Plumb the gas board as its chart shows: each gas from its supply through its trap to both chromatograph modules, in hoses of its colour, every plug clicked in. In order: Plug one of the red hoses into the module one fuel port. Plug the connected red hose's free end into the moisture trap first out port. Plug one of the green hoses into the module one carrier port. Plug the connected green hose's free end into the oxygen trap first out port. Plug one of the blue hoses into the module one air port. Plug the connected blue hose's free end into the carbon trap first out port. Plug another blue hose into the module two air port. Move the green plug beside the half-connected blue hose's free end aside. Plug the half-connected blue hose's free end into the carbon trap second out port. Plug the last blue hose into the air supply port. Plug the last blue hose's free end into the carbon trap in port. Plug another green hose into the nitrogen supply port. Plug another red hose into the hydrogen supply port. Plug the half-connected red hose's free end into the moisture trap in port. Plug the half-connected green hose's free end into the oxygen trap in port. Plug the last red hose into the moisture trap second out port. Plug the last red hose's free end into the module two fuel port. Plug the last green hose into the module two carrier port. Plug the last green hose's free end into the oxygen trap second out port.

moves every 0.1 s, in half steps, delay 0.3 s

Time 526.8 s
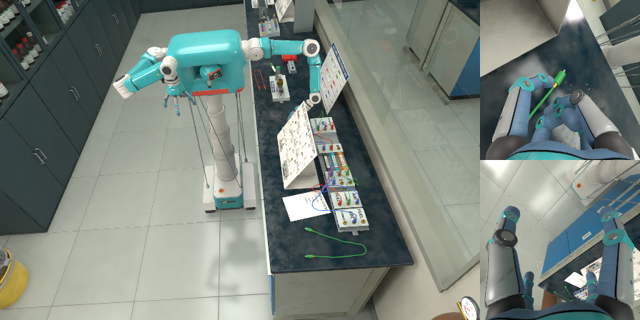C548 R402736559499600501600501504126t500427623i572500623m500572623r428500623e338713572 L550836627431570480433429480000t500482596i520500623m500517568r480500623e577733665

L493500501
L486506503499500497500
L484512502
L488514502
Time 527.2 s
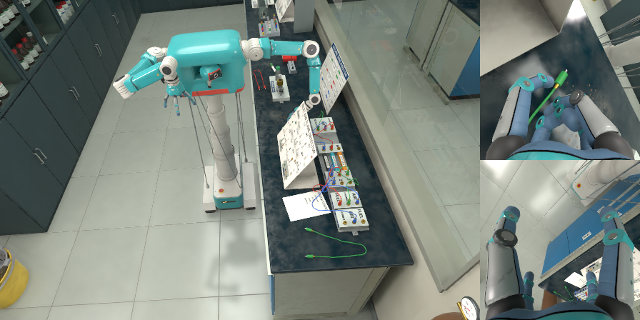C548 R402736559499600501600501504126t500427623i572500623m500572623r428500623e338713572 L550836627432570480432429480000t500483596i520500623m500517568r480500623e577733665

L494518500
L496520500
L497518501
L499514502
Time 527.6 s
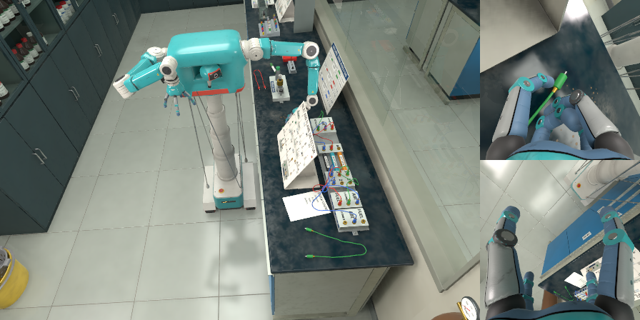C548 R402736559499600501600501504126t500427623i572500623m500572623r428500623e338713572 L547841627432571480432429481000t500482596i520500623m500517568r480500623e576736665

hold
hold
Li500500501r500500501
hold
